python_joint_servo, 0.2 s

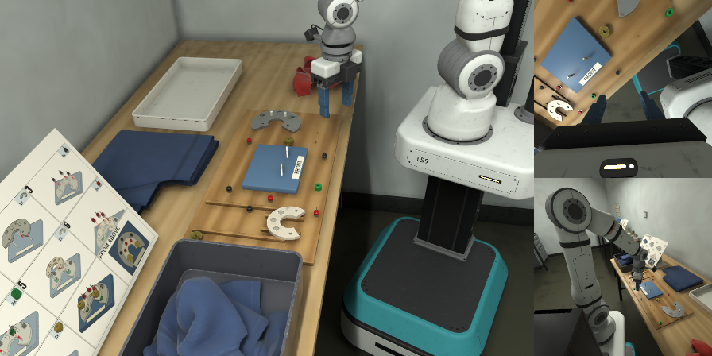R joints 48 -2 137 1 46 59, 269 -231 162, 0 1 -100, -95 31 0, 61. Torso joints 445. Base. Camera 1149 190 721, -64 -46 -62, -54 84 -6
arm.servo_j([0.841, -0.038, 2.384, 0.012, 0.803, 1.036])
arm.gripper.move(0.061)
torso.move(0.445)
base.move(0.000, 0.000, 0.000)

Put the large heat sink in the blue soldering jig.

arm.servo_j([1.011, 0.065, 2.339, 0.000, 0.745, 1.163])
